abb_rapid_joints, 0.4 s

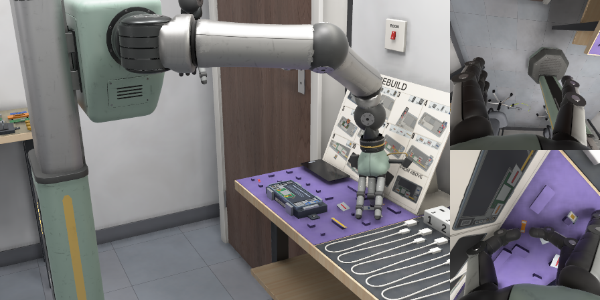R joints 89 28 -119 70 -63 1 -86, 627 -277 1, 7 -11 -99, -76 -64 2, 12, tips 0 -16 129, 23 103 129, 0 14 131, -23 102 130. L joints 149 67 -137 133 -84 21 -122, 379 349 255, 0 0 -100, 0 -100 0, 126, tips 0 76 145, 23 -74 147, 0 -74 147, -23 -74 147. Torso joints 707. Base. Camera -225 -1324 632, 36 87 -34, 92 -40 -4
T_ROB_R: MoveAbsJ [88.7,28.4,-119.1,70.0,-62.8,1.2,-86.2], vmax, fine, tool0;
T_ROB_R: g_MoveTo 11.9;
T_ROB_R: Set_thumb [0.0,-15.7,128.5];
T_ROB_R: Set_index [23.0,102.6,129.1];
T_ROB_R: Set_middle [0.0,13.9,130.5];
T_ROB_R: Set_ring [-23.0,101.7,130.0];
T_ROB_L: MoveAbsJ [148.8,67.2,-136.8,132.6,-83.5,20.7,-122.1], vmax, fine, tool0;
T_ROB_L: g_MoveTo 126.1;
T_ROB_L: Set_thumb [0.0,75.7,144.9];
T_ROB_L: Set_index [23.0,-74.0,146.6];
T_ROB_L: Set_middle [0.0,-74.0,146.6];
T_ROB_L: Set_ring [-23.0,-74.0,146.6];
Set_torso [707.1];
Set_base [0.0,0.0,0.0];

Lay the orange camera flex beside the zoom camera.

T_ROB_R: MoveAbsJ [88.5,28.0,-119.3,69.2,-62.9,1.6,-86.3], vmax, fine, tool0;
T_ROB_R: g_MoveTo 3.3;
T_ROB_R: Set_thumb [0.0,-11.6,128.5];
T_ROB_R: Set_index [23.0,102.2,129.5];
T_ROB_R: Set_middle [0.0,8.9,130.4];
T_ROB_R: Set_ring [-23.0,102.8,128.9];
T_ROB_L: MoveAbsJ [148.7,67.0,-136.8,132.5,-83.5,20.7,-122.2], vmax, fine, tool0;
Set_base [0.0,0.1,0.0];
